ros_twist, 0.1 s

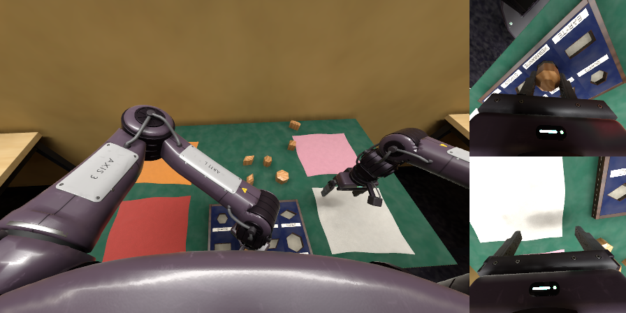R 378 -401 909, 0 0 -100, 0 100 0, 110. L 212 -45 871, -1 0 -100, 66 75 0, 43. Base. Head 0 54. Camera 127 -4 1504, 58 0 -82, 0 -100 0

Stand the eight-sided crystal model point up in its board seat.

right_twist: {linear: {x: 0.003, y: 0.003, z: 0.000}, angular: {x: 0.00, y: 0.00, z: 0.00}}
right_gripper: {position: 0.110}
left_twist: {linear: {x: 0.000, y: 0.000, z: 0.000}, angular: {x: 0.00, y: 0.00, z: 0.00}}
left_gripper: {position: 0.037}
cmd_vel: {linear: {x: 0.000, y: 0.000}, angular: {z: 0.00}}
head: {pan: 0.00, tilt: 0.00}
